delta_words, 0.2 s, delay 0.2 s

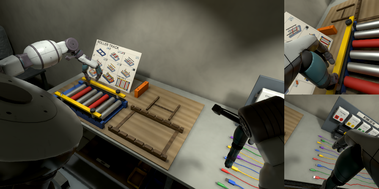R 341 474 374, 0 100 0, 72 0 70, 119, tips 21 -14 152, 30 130 154, 6 130 155. L -302 666 1074, -1 100 0, -99 -1 -11, 29, tips 24 -36 152, 30 -86 154, 6 -86 154. Base. Camera 795, 3 59 81, 100 -6 0

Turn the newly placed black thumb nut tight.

R right 1 down 1 away 1 tipaway 0t500500500 L left 18 down 2 away 29 tipaway 0 open 9t495509502i500500500m500500500 B500500501
